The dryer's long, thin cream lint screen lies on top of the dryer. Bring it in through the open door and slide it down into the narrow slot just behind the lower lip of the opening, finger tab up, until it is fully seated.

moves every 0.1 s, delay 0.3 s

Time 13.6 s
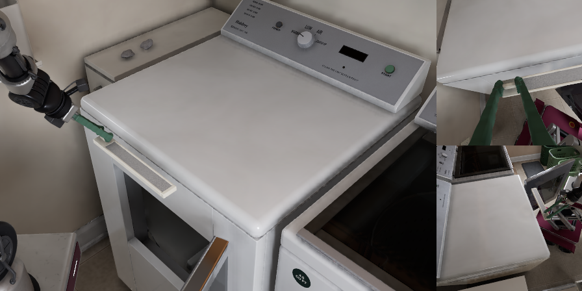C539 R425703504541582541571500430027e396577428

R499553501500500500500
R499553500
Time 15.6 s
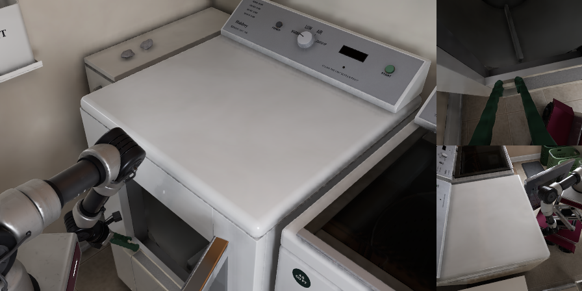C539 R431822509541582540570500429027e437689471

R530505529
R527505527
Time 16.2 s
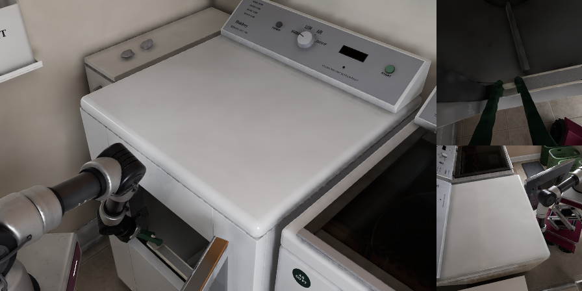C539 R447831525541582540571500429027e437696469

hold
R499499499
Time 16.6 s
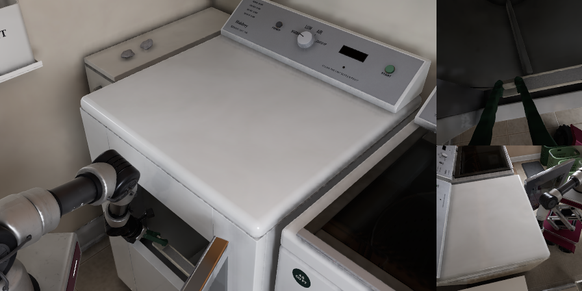C539 R449836528541582541571500429027e433701469

hold
R500499499
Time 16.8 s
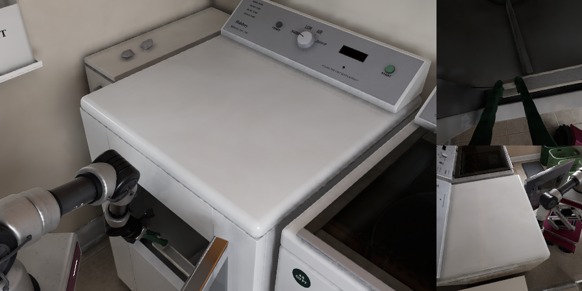C539 R449836528541582541571500429027e433701470

R501499499
hold
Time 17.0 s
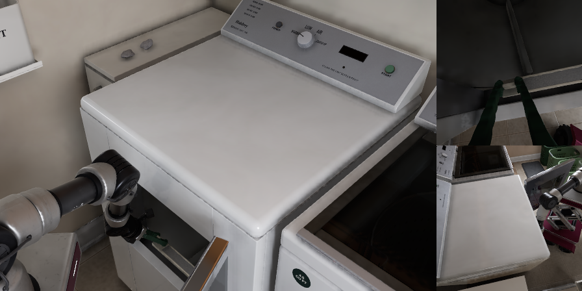C539 R449836528541582541571500429027e433701470

R500499500
hold
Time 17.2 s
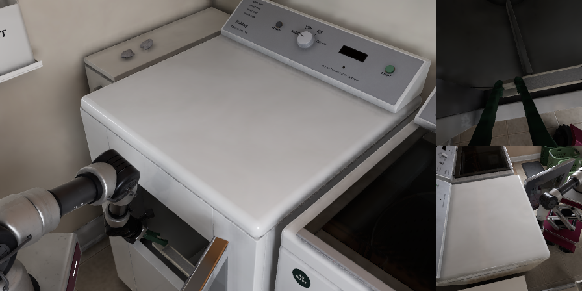C539 R450836528541582541571500429027e433701469

hold
R498509499
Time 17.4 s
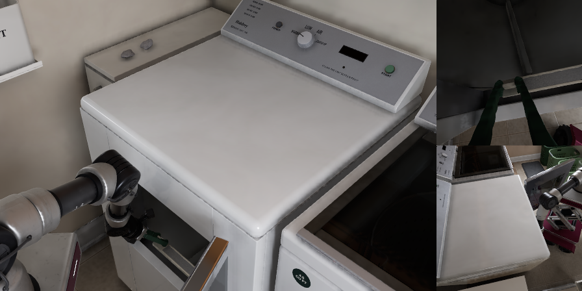C539 R450836528541582541571500429027e433701469

R496519498
R495524497499501499500
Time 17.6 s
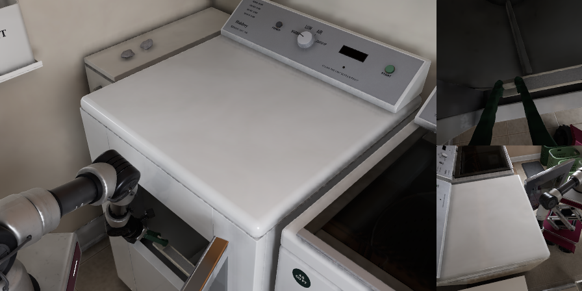C539 R450836528541582541571500429027e433701469

R496523497
R497519498
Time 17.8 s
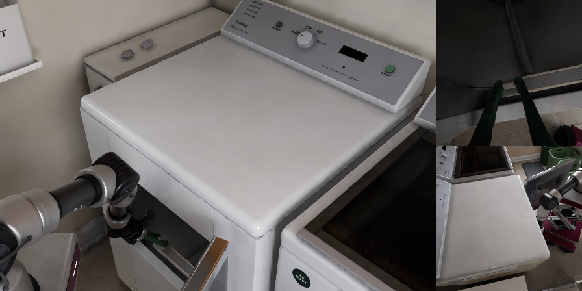C539 R449841527541582540571500429027e431706468

R498514499
R499511499e493514495
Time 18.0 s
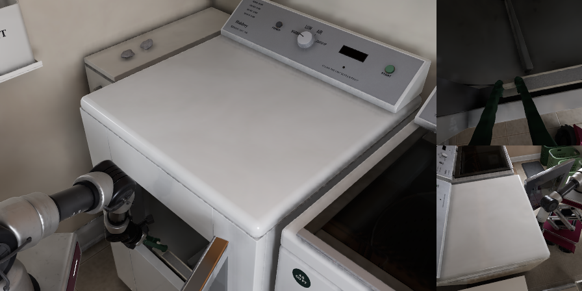C539 R449845527542582539570499429027e429709468

R499509499e492511496
Re497507497
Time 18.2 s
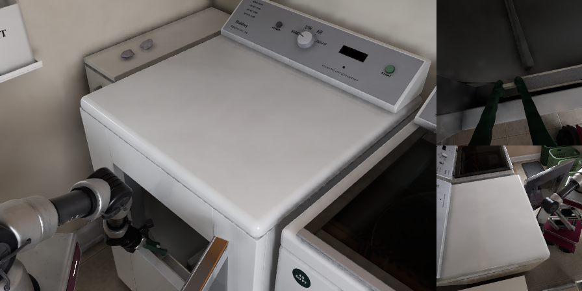C539 R448849527542582539570499429027e427714466

R498503499
hold
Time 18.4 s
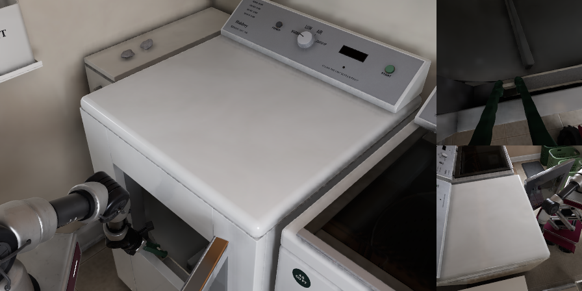C539 R448851527542582540570499428027e424717466

hold
R498501499
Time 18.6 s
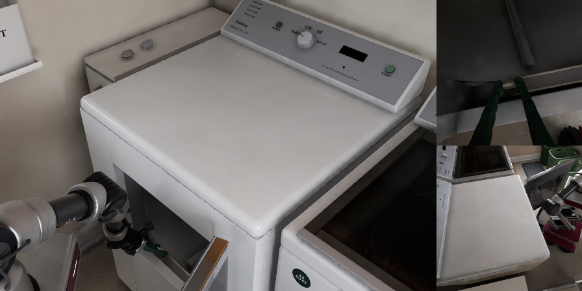C539 R448851527542582540570499429027e424717466

R498499499499500501525
hold
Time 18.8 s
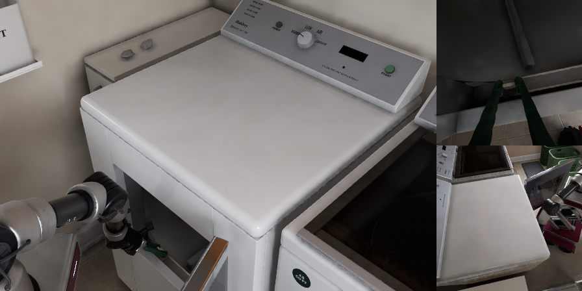C539 R448851527542582540570499429027e424717466

R500498500500500500500
hold
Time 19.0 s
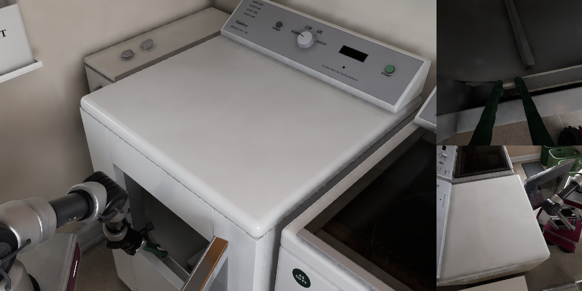C539 R448851527541582539570499429033e424716466

R499497499
R497488497
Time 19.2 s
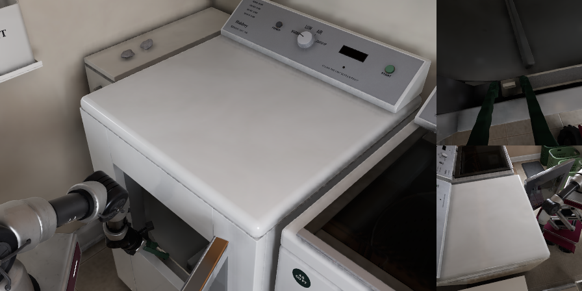C539 R448851527541582539570499429052e424716466

R495477494
R492468491
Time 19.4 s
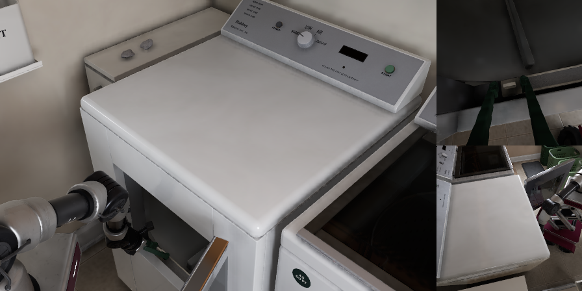C539 R448851527541582539570499429052e424716466

R487465487500500500540e516464508
R479468479499500500540
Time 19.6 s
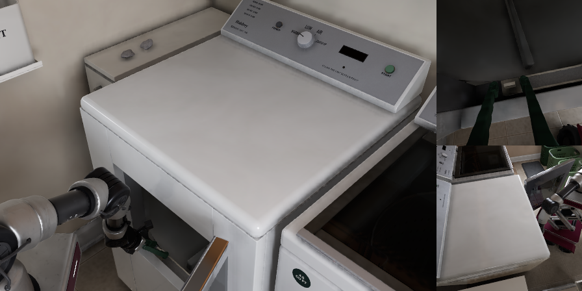C539 R447846526541582540570499429052e427711468

R471474472499500500540
R466479467500500499528
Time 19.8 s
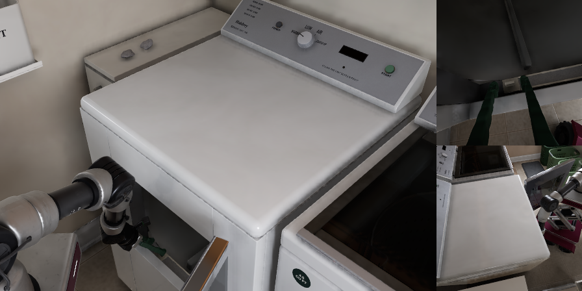C539 R445838523541582540570500429052e430702470

R465484466
R469488471
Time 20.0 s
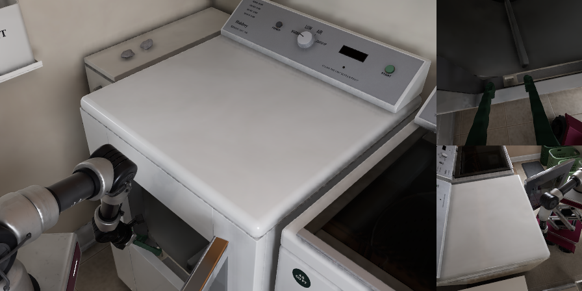C539 R440834519541582540570499429081e431698471

R475491478e500496501
R485495487
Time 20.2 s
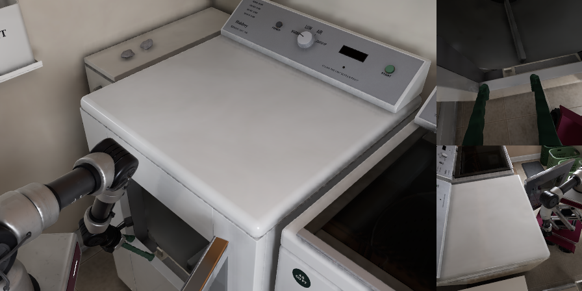C539 R431829510541582540570499429096e432693473

hold
hold
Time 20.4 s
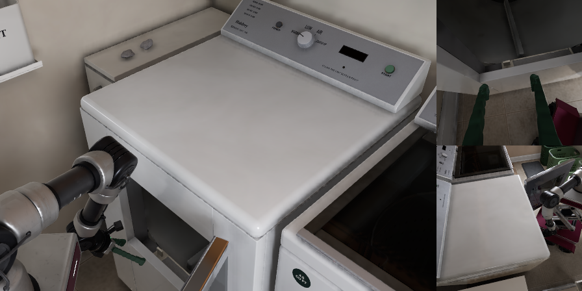C539 R426826504541582540570499429096e431693473

hold
hold
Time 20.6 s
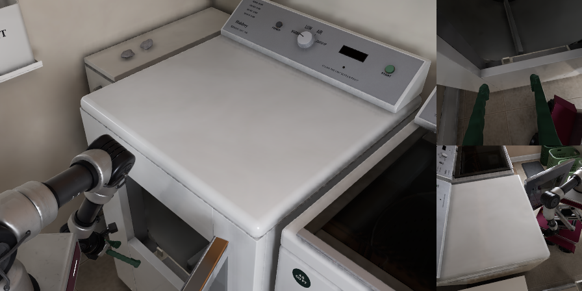C539 R425826503541582540570499429096e430693474

hold
hold
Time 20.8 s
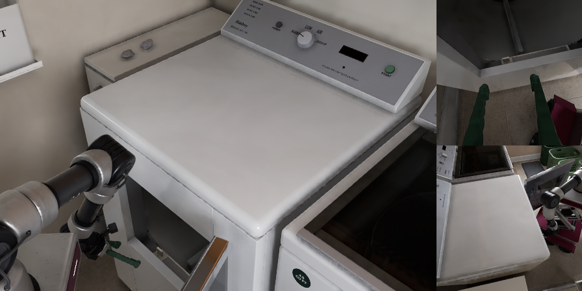C539 R425826503541582540570499429096e430693474

hold
hold
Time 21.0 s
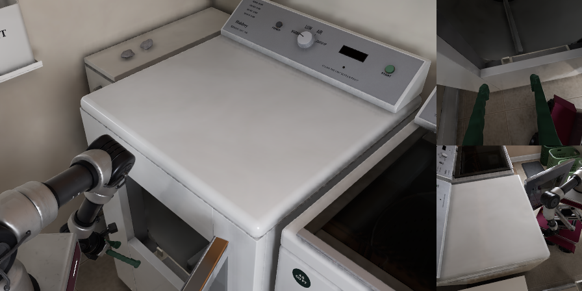C539 R425826503541582540570499429096e430693474

hold
hold
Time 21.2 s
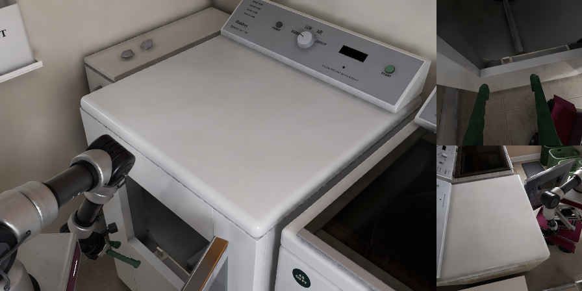C539 R425826503541582540570499429096e430693474

hold
hold
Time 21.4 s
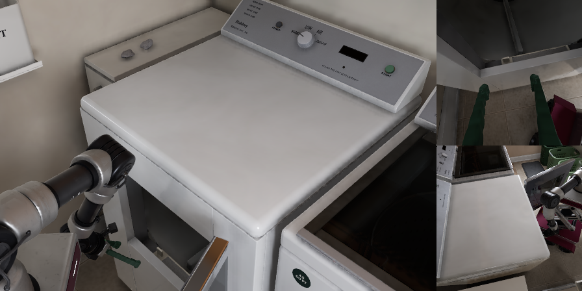C539 R425826503541582540570499429096e430693474

hold
hold
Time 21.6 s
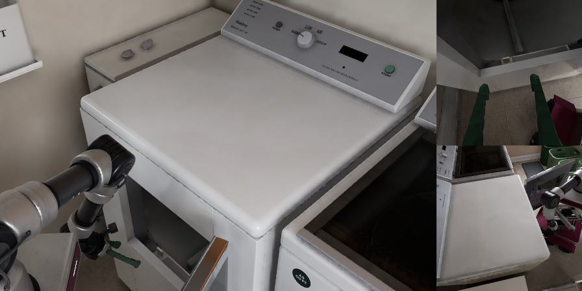C539 R425826503541582540570499429096e430693474

hold
hold
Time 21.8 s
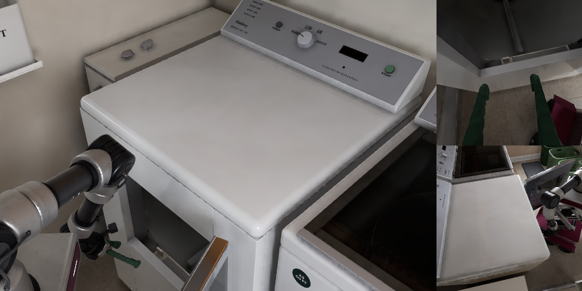C539 R425826503541582540570499429096e430693474

hold
hold
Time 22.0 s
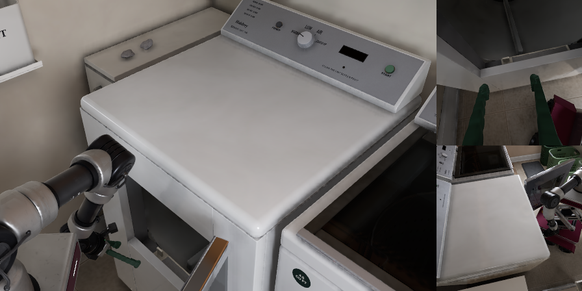C539 R425826503541582540570499429096e430693474

done
